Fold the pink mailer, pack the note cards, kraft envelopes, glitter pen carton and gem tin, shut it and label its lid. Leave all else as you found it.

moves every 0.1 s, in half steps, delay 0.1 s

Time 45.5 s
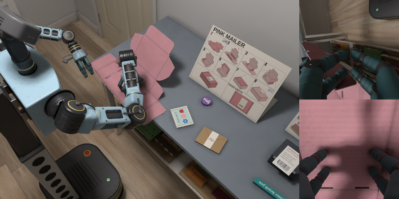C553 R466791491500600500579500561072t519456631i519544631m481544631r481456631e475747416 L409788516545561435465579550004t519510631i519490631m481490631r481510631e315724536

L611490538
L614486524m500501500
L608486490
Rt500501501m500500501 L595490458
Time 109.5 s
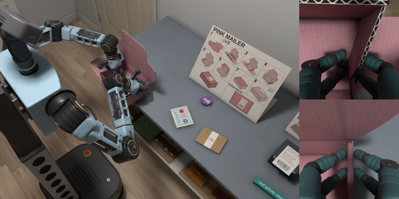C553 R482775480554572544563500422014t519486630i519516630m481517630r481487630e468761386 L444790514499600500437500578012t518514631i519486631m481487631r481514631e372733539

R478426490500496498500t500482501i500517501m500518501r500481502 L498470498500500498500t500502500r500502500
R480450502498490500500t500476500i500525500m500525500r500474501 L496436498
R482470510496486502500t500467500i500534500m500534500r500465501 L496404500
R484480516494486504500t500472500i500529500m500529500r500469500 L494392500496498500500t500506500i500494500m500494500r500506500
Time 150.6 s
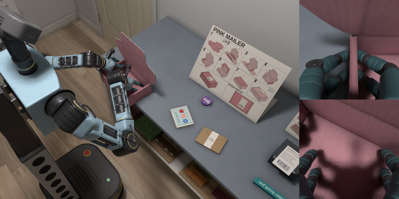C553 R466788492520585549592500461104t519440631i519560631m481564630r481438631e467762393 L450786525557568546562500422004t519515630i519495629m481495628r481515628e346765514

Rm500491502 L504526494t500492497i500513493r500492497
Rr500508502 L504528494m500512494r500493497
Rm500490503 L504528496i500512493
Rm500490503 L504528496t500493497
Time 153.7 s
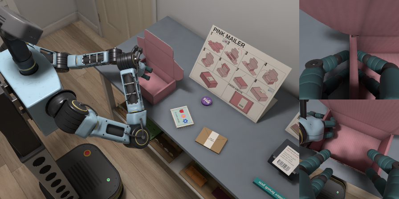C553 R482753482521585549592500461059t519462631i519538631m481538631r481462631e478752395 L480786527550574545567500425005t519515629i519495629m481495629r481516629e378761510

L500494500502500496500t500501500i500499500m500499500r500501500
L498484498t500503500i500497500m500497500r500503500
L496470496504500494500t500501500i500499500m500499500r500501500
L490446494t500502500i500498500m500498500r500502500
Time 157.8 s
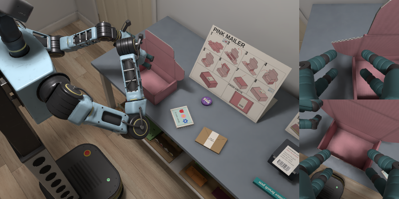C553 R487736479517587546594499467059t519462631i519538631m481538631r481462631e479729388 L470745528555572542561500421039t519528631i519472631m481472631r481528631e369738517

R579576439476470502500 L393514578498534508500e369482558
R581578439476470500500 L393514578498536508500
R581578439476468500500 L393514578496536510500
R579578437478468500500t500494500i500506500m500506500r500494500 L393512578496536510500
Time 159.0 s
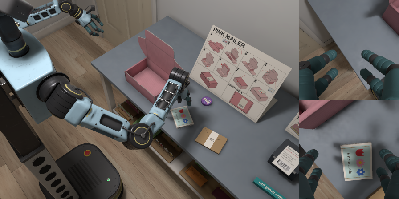C553 R524774451499599514598499518101t519441631i519558631m481558631r481442631e482723379 L421752565559580507512500401039t519528631i519472631m481472631r481528631e318718530

R528526476494492498500
hold
R504504494 L498498498
hold
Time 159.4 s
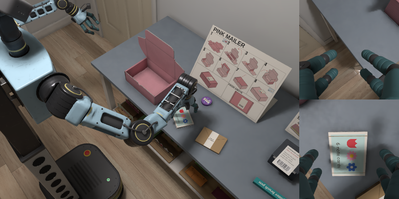C553 R530780446498600509597500525101t519441631i519558631m481558631r481441631e483722381 L416753568559580505509500400039t519528631i519472631m481472631r481528631e316716530

hold
R496514500
R496528500
R496540500
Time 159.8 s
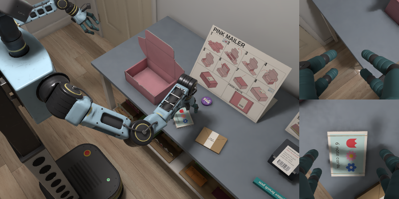C553 R530781446498600509597499525101t519441631i519558631m481558631r481441631e483722381 L416753568559580506509500400039t519528631i519472631m481472631r481528631e316716530

R498544500
R498542500
R498536498
R498524498
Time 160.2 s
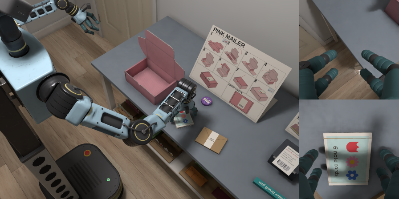C553 R530788446498600509597500525101t519441631i519558631m481558631r481441631e482724383 L416753568559580506509500400039t519528631i519472631m481472631r481528631e316716530

hold
hold
Rt500505500i500495500m500495500r500505500
Rt500511500i500488500m500489500r500511500
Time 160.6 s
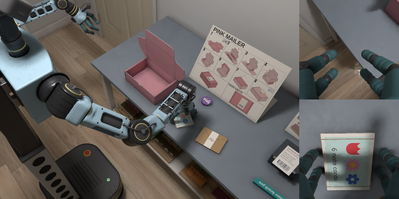C553 R530790446498600509597499525101t519441631i519558631m481558631r481442631e481725383 L416753568559580506509500400039t519528631i519472631m481472631r481528631e316716530

Rt500511500m500489500r500511500
Ri500494500m500494500r500506500
Ri500495500m500495500r500505500
R500498498t500507501i500487501m500488501r500511501
Rt500510500i500481500m500482500r500517500
hold
Rt500510500i500483500m500484500
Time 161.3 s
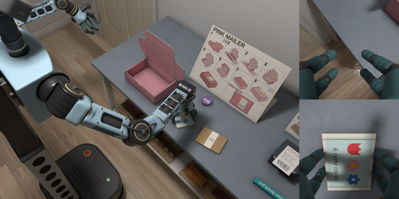C553 R530790446498600509597499525079t519452631i519548631m481547632r481452631e481725383 L416753568559580506509500400039t519528631i519472631m481472631r481528631e316716530

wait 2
R498486498
R498472498
R498450498
R496432502502498500500
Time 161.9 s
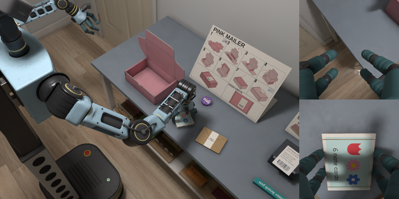C553 R530787446498600509597499525079t519452631i519548631m481547632r481452631e482724382 L416753568559580506509500400039t519528631i519472631m481472631r481528631e316716530

R476418522510484500500
R451414543518468500500
R431422567520460500500e506492496
R421436583520458502500
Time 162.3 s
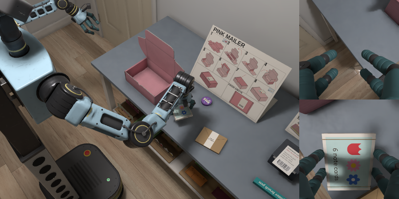C553 R526775450498599514594497534079t519452631i519548631m481547632r481452631e483723380 L416753568559580506509500400039t519528631i519472631m481472631r481528631e316716530

R418454599514462504500
R418470609508468506500
R420482615502474506500
R422488617498478504500
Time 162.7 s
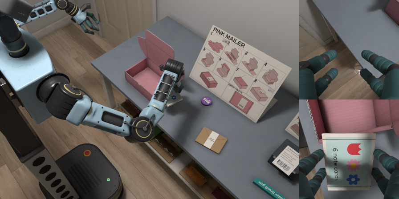C553 R513768466492598520585496552079t519452631i519548631m481547632r481452631e483723385 L416753568559580506509500400039t519528631i519472631m481472631r481528631e316716530

R422490617492480502500
R422490615490482498500
R428490605486484494500
R437488591486486490500
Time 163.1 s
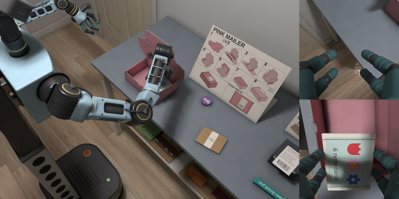C553 R500767486489598515579500562079t519452631i519548631m481547632r481452631e482723403 L416753568559581506509500400039t519528631i519472631m481472631r481528631e316716530

R451488571488490490500
R463490549492494490500
R478492528
R488496512498498496500
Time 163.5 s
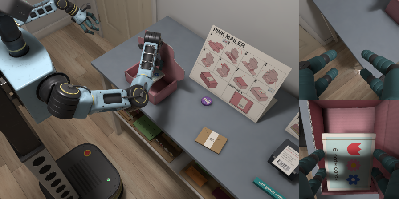C553 R493766497494600507575500566079t519452631i519548631m481547632r481452631e478720418 L416753569559580506509500400039t519528631i519472631m481472631r481528631e316716530

hold
R500498498
hold
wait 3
R500498496
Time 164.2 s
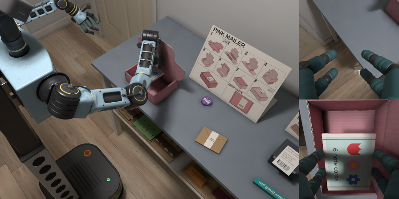C553 R492765498495600506575500566079t519452631i519548631m481547632r481452631e477719420 L416753568559580506509500400039t519528631i519472631m481472631r481528631e316716530

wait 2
R500528494
R500560492
R500584494
R500592494
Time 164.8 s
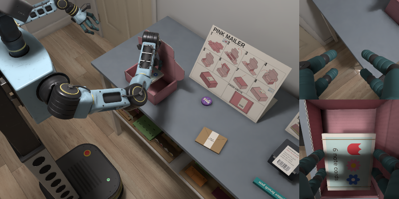C553 R492769498495600506575500567079t519452631i519548631m481547632r481452631e477720420 L416753568559580506509500400039t519528631i519472631m481472631r481528631e316716530

R500586496
R500576496
R500558496
R500542496t500507500i500488500m500488500r500512500
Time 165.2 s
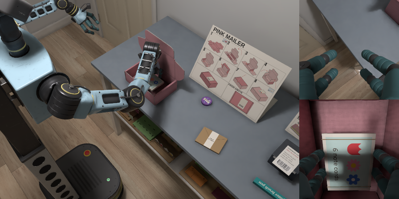C553 R492784498495600506575500566079t519452631i519548631m481547632r481452631e473724421 L416753568559580506509500400039t519528631i519472631m481472631r481528631e316716530

R500524496t500502500i500496500m500496500r500504500
Rt500499500i500501500m500501500r500499500
Rt500497500i500503500m500503500r500497500
Rt500496500i500504500m500504500r500496500
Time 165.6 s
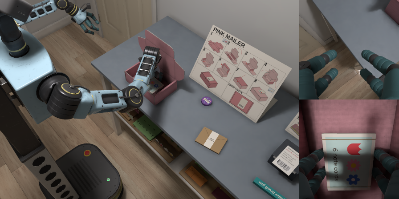C553 R492789498495600506575500567082t519451631i519549631m481548631r481451631e472725421 L416753568559580506509500400039t519528631i519472631m481472631r481528631e316716530

hold
Rt500497500i500503500m500503500
hold
Rt500496500i500505500m500505500r500496500
R500496498
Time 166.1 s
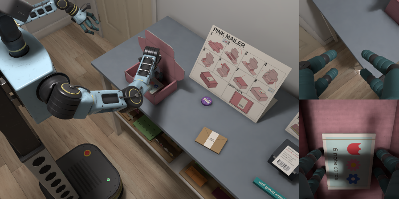C553 R492789498495600506575500567092t519446631i519554631m481554631r481446631e472725421 L416753568559580506509500400039t519528631i519472631m481472631r481528631e316716530

R500494498
hold
Rr500499500
hold
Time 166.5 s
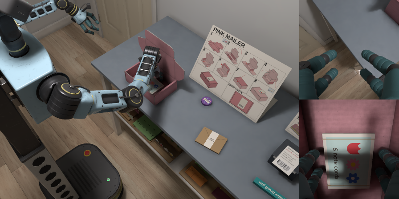C553 R492789498495600506575500566097t519443631i519557631m481557631r481444631e472725421 L416753568559580506509500400039t519528631i519472631m481472631r481528631e316716530

hold
R498458498e514486496
R498418498
R498388496
R498382490502500504500
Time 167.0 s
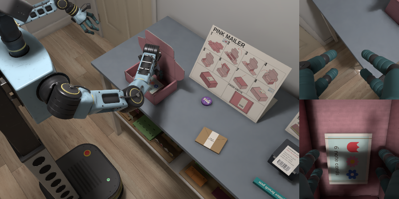C553 R492781498495600507575499566097t519443631i519557631m481557631r481443631e475723420 L416753568559580506509500400039t519528631i519472631m481472631r481528631e316716530

R493408454508506516500
R489438414514512530500
R494462382517516534500
R504470366518518530500
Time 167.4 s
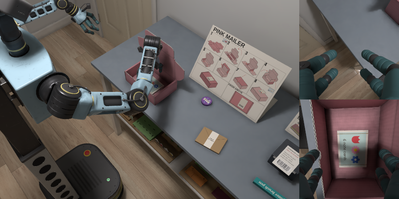C553 R491768493489599511576502564097t519443631i519557631m481557631r481443631e479723413 L416753569559580505509500400039t519528631i519472631m481472631r481528631e316716530

R514474362514516522500
R520478362512514514500
R526482364508512506500
R530486364506510500500
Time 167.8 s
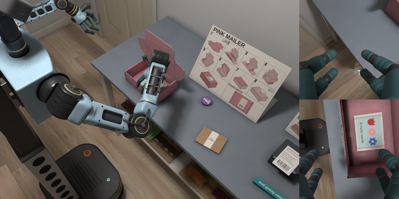C553 R492763472477595522582507557097t519443631i519557631m481557631r481443631e480727389 L416753568559580506509500400039t519528631i519472631m481472631r481528631e316716530

R534492367502510496500e492464372
R538498369500508492500t500496500i500504500m500504500r500496500
R542506371496508488500
R546512373494508486500
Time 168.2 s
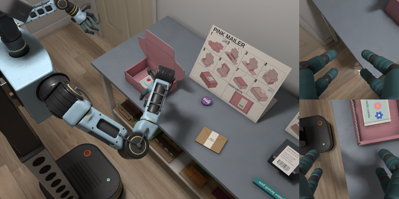C553 R498762451480594526585504553099t519442631i519558631m481558631r481442631e479723367 L416753568559580506509500400039t519528631i519472631m481472631r481528631e316716530

R548518375490508484500
R548522377488508484500
R546528379486508486500
R544532379484508486500
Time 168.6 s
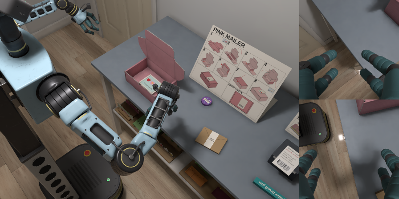C553 R506765430489597523588498548106t519439631i519561631m481561631r481439631e475712350 L416753568559580506509500400039t519528631i519472631m481472631r481528631e316716530

R542534379484508488500e493402454
R536536385482506490500e485434462
R530540384482504492500e471484468
R524544380480504494500
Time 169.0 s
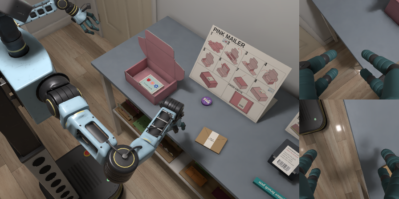C553 R514770410497599515590496544106t519439631i519561631m481561631r481439631e473697341 L416753568559580506509500400039t519528631i519472631m481472631r481528631e316716530

R518546374478506494500
R512546374478508496500
R506534404482506498500
R499520444
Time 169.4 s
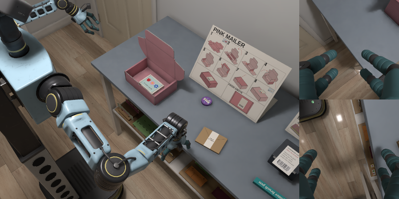C553 R518778391500600505591498542106t519439631i519561631m481561631r481439631e466702336 L416753568559580506509500400039t519528631i519472631m481472631r481528631e316716530

hold
hold
hold
hold
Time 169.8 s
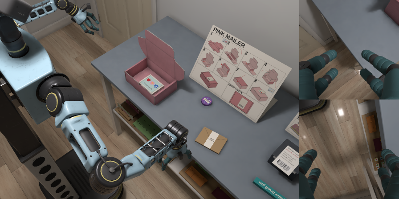C553 R518780384500600501591499541106t519439631i519561631m481561631r481439631e463703335 L416753568559580506509500400039t519528631i519472631m481472631r481528631e316716530

hold
hold
R496500500
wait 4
B499495506
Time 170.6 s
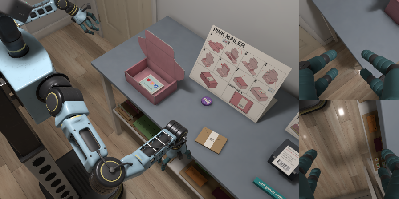C553 R517780384500600500591500541106t519439631i519561631m481561631r481439631e463704335 L416753568559580506509500400039t519528631i519472631m481472631r481528631e316716530

B496485519
B494472533
R502502492 B492461545
B490453556
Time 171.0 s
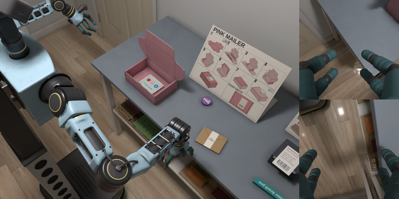C553 R522780388501600500589500546106t519439631i519561631m481561631r481439631e471704334 L411753566559580508515500401039t519528631i519472631m481472631r481528631e313716521

B489446565
B489442570
B489440572
B489440572
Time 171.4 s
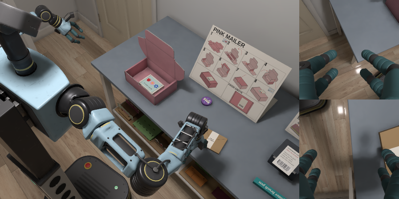C553 R541780397500600500577500564106t519439631i519561631m481561631r481439631e506703335 L394753546555580521536500407039t519528631i519472631m481472631r481528631e308716477

B490442569
B490448562
B491455553
B493465543
